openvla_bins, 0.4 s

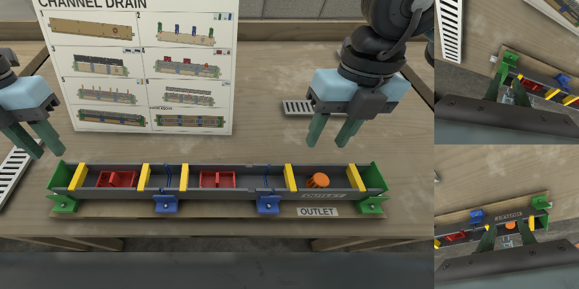R 199 -9 352, -1 71 70, 100 1 0, 44. L -302 9 343, 4 73 68, 99 -14 10, 27. Base. Head 0 56. Camera 415, 0 -56 -83

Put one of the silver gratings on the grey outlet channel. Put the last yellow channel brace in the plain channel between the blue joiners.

184 100 167 143 127 129 139 71 91 146 139 95 85 63 128 128 128 128 128
